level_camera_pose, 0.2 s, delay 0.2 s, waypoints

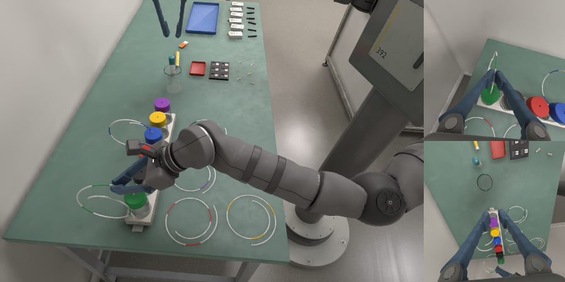R -112 397 780, 0 100 0, 100 0 -7, 20. L -203 536 299, -79 61 -4, -6 0 100, 1. Camera 1490, 3 77 64, 100 -3 0
R472599445500600500600500493020 L449634325421561496494500600001

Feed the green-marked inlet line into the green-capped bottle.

R472599445501600501600499493020 L454639325407536495495500600000
